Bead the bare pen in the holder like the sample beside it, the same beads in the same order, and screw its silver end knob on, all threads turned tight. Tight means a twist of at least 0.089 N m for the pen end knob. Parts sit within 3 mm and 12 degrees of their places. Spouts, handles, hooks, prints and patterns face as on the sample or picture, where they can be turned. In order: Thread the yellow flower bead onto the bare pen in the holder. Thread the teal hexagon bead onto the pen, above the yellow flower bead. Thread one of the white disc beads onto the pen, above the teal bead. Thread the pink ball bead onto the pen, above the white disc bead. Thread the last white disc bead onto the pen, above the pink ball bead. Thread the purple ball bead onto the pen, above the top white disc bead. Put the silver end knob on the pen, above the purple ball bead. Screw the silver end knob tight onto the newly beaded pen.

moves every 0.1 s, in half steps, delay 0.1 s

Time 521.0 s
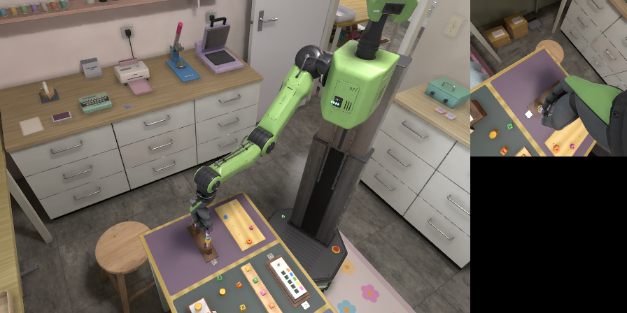C544 R484744410542583464426554540016t514531625i524563625m506561624r490542556e533697471

R510500475497404527500t501498500m500504501r500498506
R514502474500404530500r500498506
R517502474503404530500r500499505
R518502475507404532500
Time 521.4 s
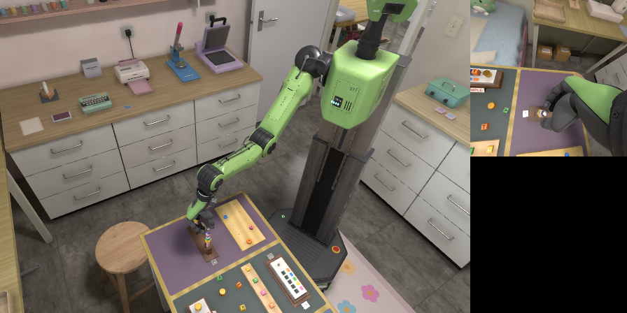C544 R484744409539592494410537476021t515528625i524565625m506564625r490540564e535700473

R518502475510406532500
R521504476513406532500r500500501
R522504477515406532500
R522506480518406532500
